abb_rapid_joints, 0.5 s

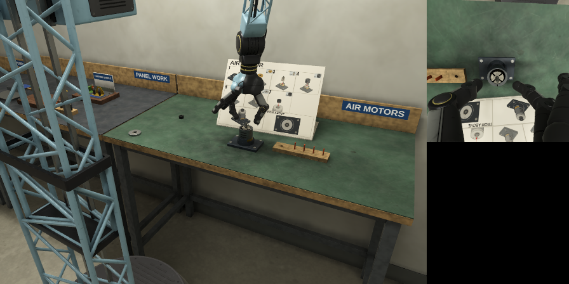R joints 54 73 26 109 -88 22 -48, 534 -268 123, 2 4 -100, -2 100 4, 63, tips 0 -45 175, 30 121 160, 0 42 178, -30 116 165. Torso joints 917. Camera -506 -778 625, 75 47 -47, 53 -85 -2
MoveAbsJ [53.6,72.6,25.6,109.4,-88.3,22.3,-48.1], vmax, fine, tool0;
g_MoveTo 63.2;
Set_thumb [0.0,-44.5,175.3];
Set_index [30.3,120.7,160.1];
Set_middle [0.0,42.0,177.9];
Set_ring [-30.3,115.8,164.5];
Set_torso [917.3];

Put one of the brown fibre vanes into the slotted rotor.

MoveAbsJ [53.8,72.3,25.9,109.5,-87.3,22.5,-49.2], vmax, fine, tool0;
g_MoveTo 61.1;
Set_thumb [0.0,-44.1,175.3];
Set_index [30.3,123.9,157.4];
Set_middle [0.0,40.0,177.9];
Set_ring [-30.3,125.1,157.2];
